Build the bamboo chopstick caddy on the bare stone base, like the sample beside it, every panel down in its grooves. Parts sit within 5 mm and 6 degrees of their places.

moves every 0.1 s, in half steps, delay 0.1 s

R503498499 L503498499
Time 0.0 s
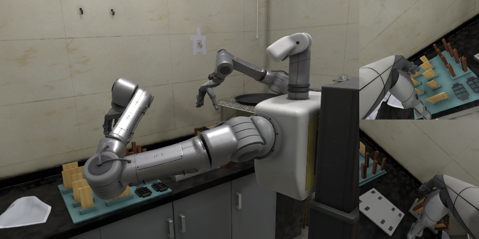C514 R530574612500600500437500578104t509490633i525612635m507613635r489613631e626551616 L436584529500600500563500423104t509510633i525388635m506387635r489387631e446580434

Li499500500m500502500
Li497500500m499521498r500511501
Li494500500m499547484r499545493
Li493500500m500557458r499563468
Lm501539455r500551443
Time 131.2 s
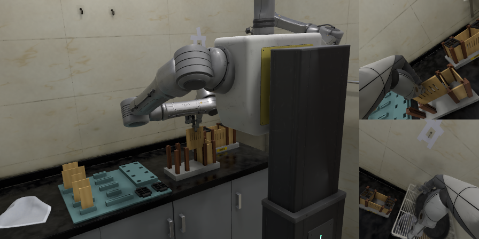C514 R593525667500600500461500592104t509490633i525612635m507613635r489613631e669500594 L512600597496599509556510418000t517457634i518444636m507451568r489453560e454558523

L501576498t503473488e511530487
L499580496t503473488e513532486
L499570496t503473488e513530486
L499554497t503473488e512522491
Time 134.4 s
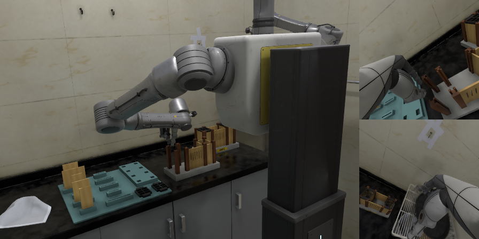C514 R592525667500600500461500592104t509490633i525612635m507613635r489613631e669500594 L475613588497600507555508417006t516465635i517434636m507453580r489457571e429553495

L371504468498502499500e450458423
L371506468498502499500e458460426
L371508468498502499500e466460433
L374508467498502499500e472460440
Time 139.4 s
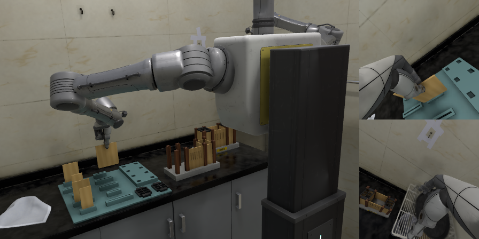C514 R592525667500600500461500592104t509490633i525612635m507613635r489613631e669500594 L410606577499600502551502414000t517456634i518442635m507451568r489454561e414526470

L615458542t503473488
L615460540t503473488
L615458542502502501500t503473488e521502575
L615460542t503473488e525498581
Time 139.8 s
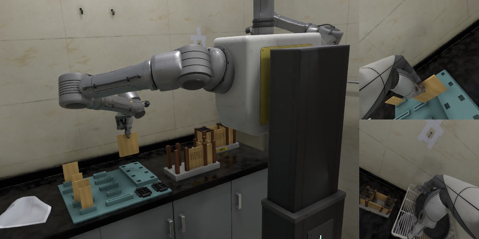C514 R592525667500600500461500592104t509490633i525612635m507613635r489613631e669500594 L434597587498600503551503414000t517456634i518442635m507451568r489453560e417528481

L616464543502500501500t503473488e532506585
L616470543t503473488e539512588
L618480543502500501500t503473488e548514593
L618486543t503473488e556516594
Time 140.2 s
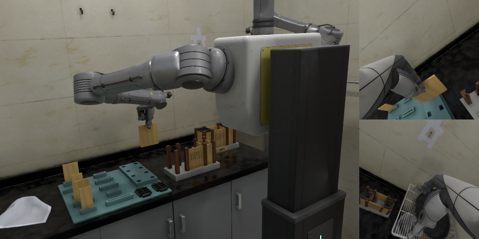C514 R592525667500600500461500592104t509490633i525612635m507613635r489613631e669500594 L459590597497600504551505414000t517456634i518442635m507451568r489453560e423529498

L618492543502502501500t503473488e563518592
L618492543t503473488e570514590
L615492540t503473488e574510585
L606494537502500501500t503473488e576512575
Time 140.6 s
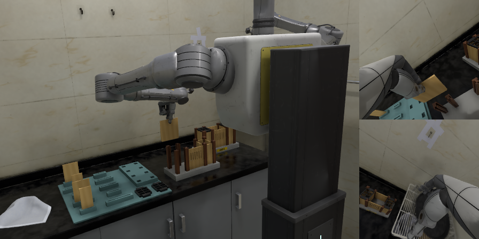C514 R593525667500600500461500592104t509490633i525612635m507613635r489613631e669500594 L484588607497600505551506414000t517456634i518442635m507451568r489453560e436532518

L579500528t503473488e561512555
L551506518t503473488e541512533
L521514505t503473488e523514514
L505518498t503473488e509514503
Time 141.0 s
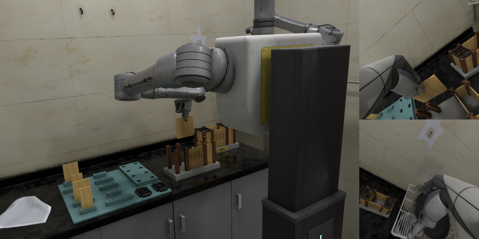C514 R593525667500600500461500592104t509490633i525612635m507613635r489613631e669500594 L502589614496600506551507414000t517456634i518442635m507451568r489453560e448534530

L498514495t503473488
L499504497t503473488
Lt503473488
Lt503473488
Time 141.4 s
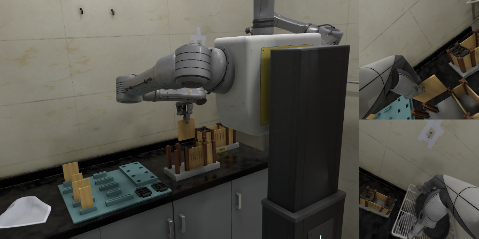C514 R592525667500600500461500592104t509490633i525612635m507613635r489613631e669500594 L503592614497600506551507414000t517456634i518442635m507451568r489453560e449536530

Lt503473488
Lt503473488
L497498497t503473488
L495498496t503473488
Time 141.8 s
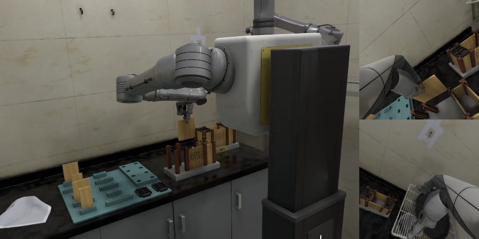C514 R593525667500600500461500592104t509490633i525612635m507613635r489613631e669500594 L503592614497600506551507414000t517456634i518442635m507451568r489453560e449536530

Lt503473488
Lt503473488
Lt503473488
Lt503473488
L499500496500498500500t503473488
L501504496496494499500t503473488
L501508496496492499500t503473488
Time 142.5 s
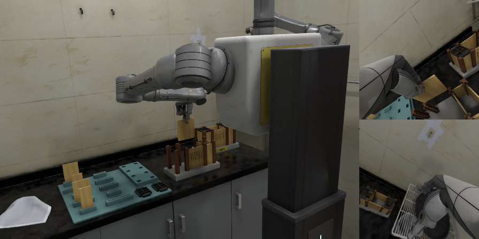C514 R593525667500600500461500592104t509490633i525612635m507613635r489613631e669500594 L502592614497600506551507414000t517456634i518442635m507451568r489453560e449536530

L501510498t503473488
L501516498t503473488
L499520496t503473488
L499518496t503473488
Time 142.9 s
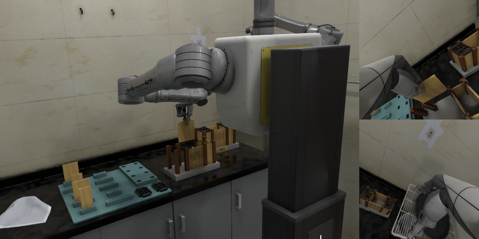C514 R593525667500600500461500592104t509490633i525612635m507613635r489613631e669500594 L503595614497600504554505416000t517456634i518442635m507451568r489453560e451539531

L499508497500500500500t503473488
Lt503473488
Lt503473488
Lt503473488
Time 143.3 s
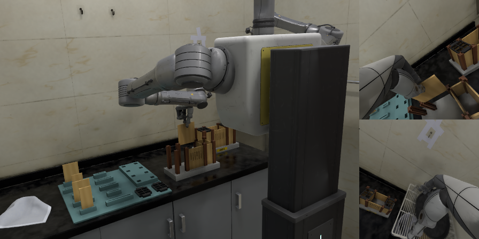C514 R593525667500600500461500592104t509490633i525612635m507613635r489613631e669500594 L503597614497600504554505416000t517456634i518442635m507451568r489453560e451540530

L499506496t503473488
L499524497t503473488
L499546497t503473488e511522500
L499566497t503473488e515530499
L501576498t503473488
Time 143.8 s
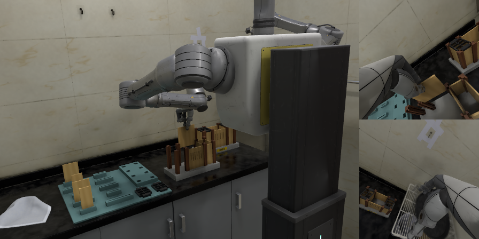C514 R593525667500600500461500592104t509490633i525612635m507613635r489613631e669500594 L502603614497600503554505416000t517456634i518442635m507451568r489453560e452542530

L501580498500500500500t503473488
L499570496t503473488
L499552496t503473488
L499534497t503473488e511514500
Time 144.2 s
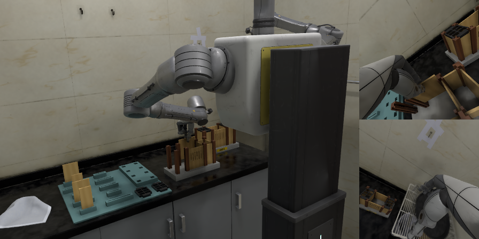C514 R593525667500600500461500592104t509490633i525612635m507613635r489613631e669500594 L503619614497600503554504416000t517456634i518442635m507451568r489453560e456551529

L499520497t503473488
L501508498t503473488
Lt503473488
Lt503473488
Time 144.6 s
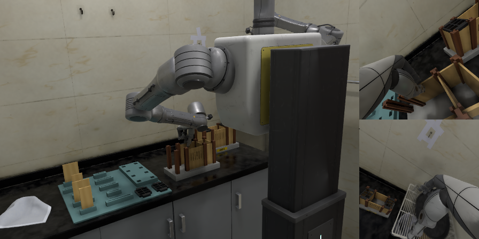C514 R593525667500600500461500592104t509490633i525612635m507613635r489613631e669500594 L503625614497600503554504416000t517456634i518442635m507451568r489453560e457554528

Lt503473488
Lt503473488
L499498497t501486495i502514495
L499500497t500501500i500501500
Li500499500
hold
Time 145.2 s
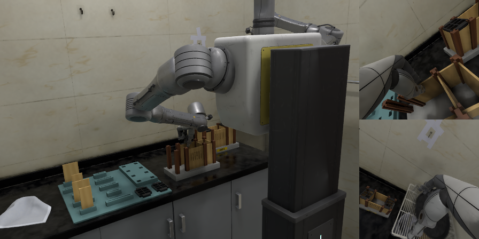C514 R593525667500600500461500592104t509490633i525612635m507613635r489613631e669500594 L502625614497600503554505416000t517458634i518441636m507451568r489453560e457554528

L499498496t500500499i500500499
Lt500501500i500499500
L499494497t499505500i499496500m500500501
L499492497t499507500i499493500m500499504r500502505
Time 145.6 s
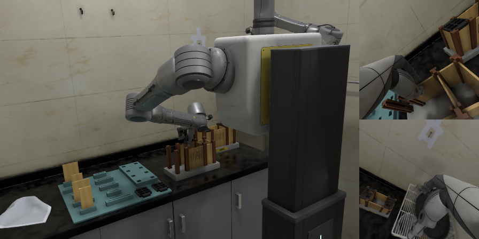C514 R592525667500600500461500592104t509490633i525612635m507613635r489613631e669500594 L502625614497600503554504416000t517460634i518439636m507451568r489453560e457554528

L499480497t499505500i499495500m500501507
L501464498m500501504r500501506
L496452494m499503505r500501506
L484450486m499502504r500501505
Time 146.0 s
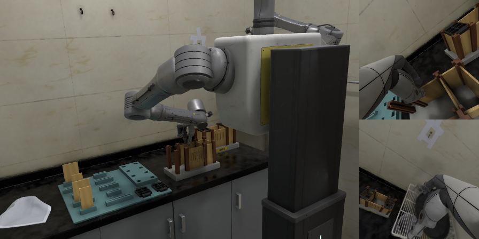C514 R592525667500600500461500592104t509490633i525612635m507613635r489613631e669500594 L503619614497600503554505416005t516465634i517434636m507452574r489455567e456552528

L460458469498502499500m500501504r500501503e456470480
L432474447e435474456
L409488432m500499502e423480435
L401496425e420484419
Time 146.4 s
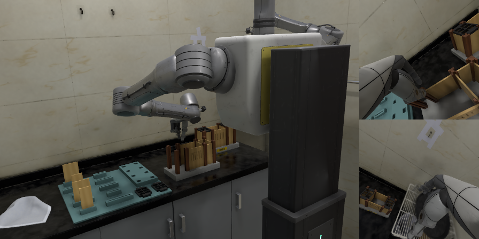C514 R593525667500600500461500592104t509490633i525612635m507613635r489613631e669500594 L492612606497600503553504416005t516465634i517434636m507454579r489456571e446547523

L398500422e425482412
L396502421498500499500e428478407
L398502422e436476404
L400504423498502499500e443474402
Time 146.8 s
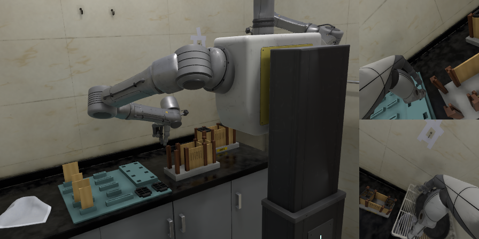C514 R593525667500600500461500592104t509490633i525612635m507613635r489613631e669500594 L468613588497600503553504415005t516465634i517434636m507453580r489456571e426541498

L398508422e450470400
L395510423499500497500
L397508424499500497500
L398508422498502499500e473466406
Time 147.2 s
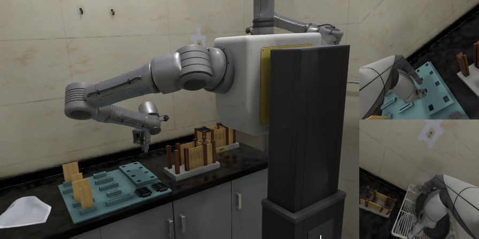C514 R592525667500600500461500592104t509490633i525612635m507613635r489613631e669500594 L449614574498600502553503415005t516465634i517434636m507453580r489456571e419537482

L398508422498502499500e480460412
L397508424e487464417
L397508424e492466421
L397508424499500497500e495462428
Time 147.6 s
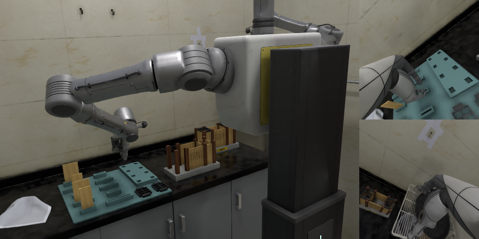C514 R592525667500600500461500592104t509490633i525612635m507613635r489613631e669500594 L427616557499600501552501414005t516465634i517434636m507453580r489456571e414529461

L398510422
L398508422
L402508423500502500500
L405506427
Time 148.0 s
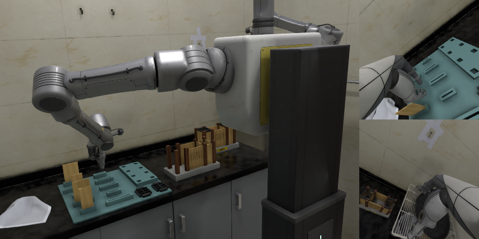C514 R592525667500600500461500592104t509490633i525612635m507613635r489613631e669500594 L403619539500600500551500414005t516465634i517434636m507453580r489456571e414520442

L417506439
L440504454
L464502470
L486500487
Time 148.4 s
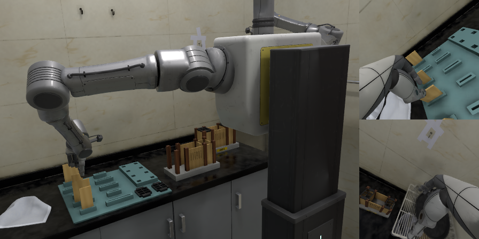C514 R592525667500600500461500592104t509490633i525612635m507613635r489613631e669500594 L390620529500600500551500414005t516465634i517434636m507453580r489456571e415518437

L497498497
hold
hold
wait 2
L504500501
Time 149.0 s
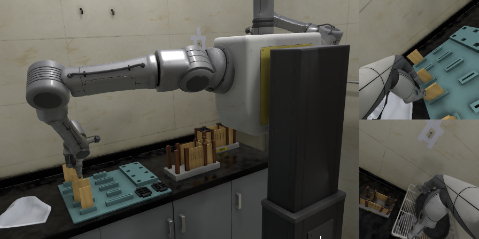C514 R592525667500600500461500592104t509490633i525612635m507613635r489613631e669500594 L389620529500600500551500414005t516465634i517434636m507453580r489456571e415518436

hold
hold
hold
L503514499498500499500
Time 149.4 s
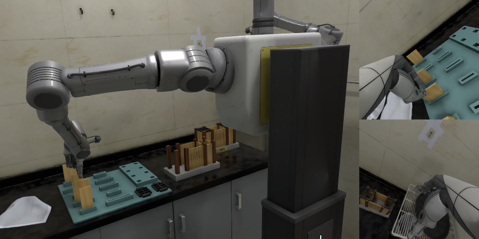C514 R592525667500600500461500592104t509490633i525612635m507613635r489613631e669500594 L389620529500600500551500414005t516465634i517434636m507453580r489456571e415518436

L503532499t500498500i500502500e497522520
L503544499t501495500i501505500
L501542498
L503528497t501496500i501505500
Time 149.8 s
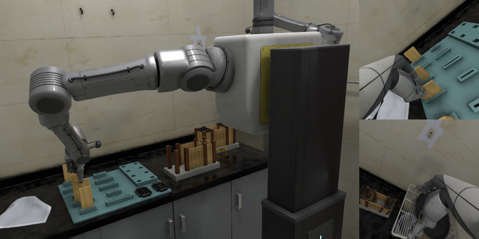C514 R592525667500600500461500592104t509490633i525612635m507613635r489613631e669499594 L389628529500600499551499414000t517461634i518438636m507453580r489456571e415524439

Lt501496500i500505500
Lt501496500i500505500
Lt500498500
Lt501491497i502511496m500500499r500500499
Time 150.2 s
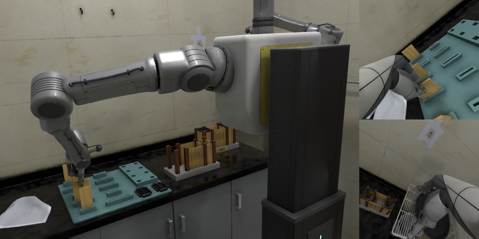C514 R592525667500600500461500592104t509490633i525612635m507613635r489613631e669499594 L389629529500600499551499414000t517459635i518441636m507453580r489456571e416525439

Lt502480492i504521491m500500497r500500497
L501494498t503472487i505527486m500500496
L501476498t503473487r500500497
L504454501t503472487i506527486m500500497r500500497
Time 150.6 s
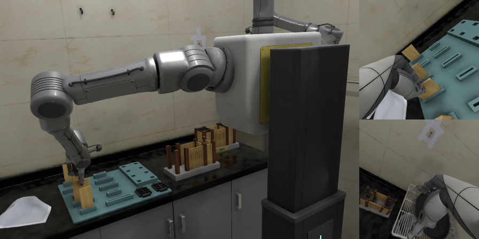C514 R592525667500600500461500592104t509490633i525612635m507613635r489613631e669499594 L389629529500600499551499414000t517457634i518443635m507453576r489456568e416525439

L521446512500504500500t503473488m500500497r500500497
L543448523500510500500t503473488m500500497r500499497
L570452541500522500500t503473487m500500497r500499497
L593456556502530501500t503473487m500500497r500499497
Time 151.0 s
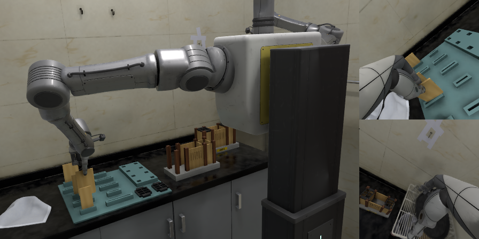C514 R592525667500600500461500592104t509490633i525612635m507613635r489613631e669499594 L395618533500600500546500411000t517457634i518443635m507453573r489456564e415517438

L603460563502538501500t503473487m500500497r500499497e491482544
Re494504504 L605460564503542499500t503473488m500499497r500499498e492478554
L602458565503544499500t503473488r500499499
L603460563503548499500t503473488m500499498r500499499
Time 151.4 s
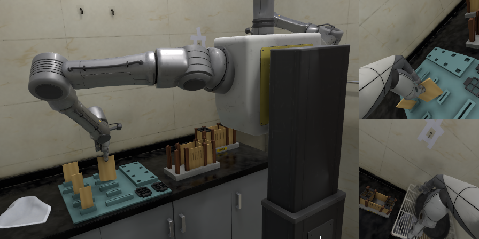C514 R592525667500600500461500592104t509490633i525612635m507613635r489613631e669500594 L419609549499600501515502401000t517457634i518443635m507452569r489454561e413512448

L605460564503550499500t502473488
L605460564501552498500t502473488
L603460563501552498500t502473488
L603458563503552499500t502473488e516438612
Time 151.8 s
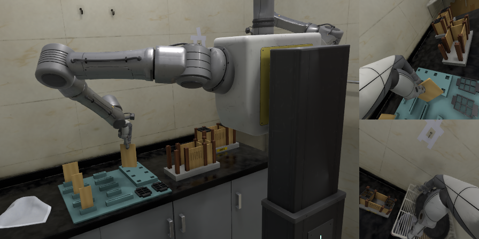C514 R592525667500600500461500592104t509490633i525612635m507613635r489613631e669500594 L439602561500600502482502402000t517457634i518443635m507452568r489454560e413507460

L603458563503552499500t502473488e529428624
L601460563503550499500t502473488e546414637
L603462563503548499500t502473488
L603464563501548498500t502473488
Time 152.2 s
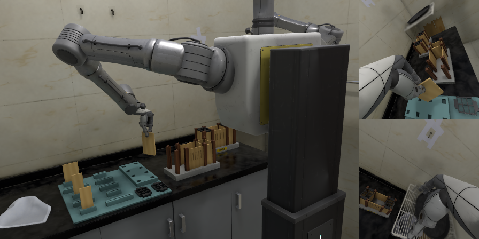C514 R592525667500600500461500592104t509490633i525612635m507613635r489613631e669499594 L463593577502600504444505418000t517457634i518443635m507452568r489454560e422488492

L605472564501544498500t502473488
L604480566501540498500t502473488e608446633
L601486563501536498500t502473488
L593490556501532498500t502473488
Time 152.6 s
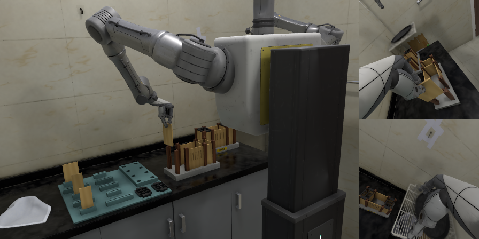C514 R593525667500600500461500592104t509490633i525612635m507613635r489613631e669499594 L485588592505600503421506439000t517457634i518443635m507452568r489454560e443475520

L571498540501524498500t502473488
L546506525503514499500t502473488
L519514511503506499500t502473488
L504518499t502473488
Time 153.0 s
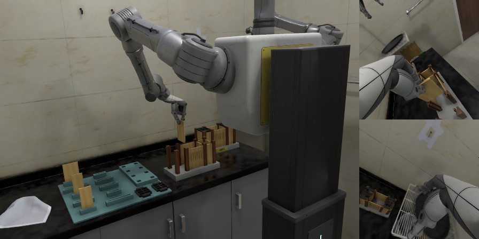C514 R593525667500600500461500592104t509490633i525612635m507613635r489613631e669499594 L496589599505600503414506449000t517457634i518443635m507452568r489454560e453476529

L499514496t502473488
Lt502473488
Lt502473488
Lt502473488
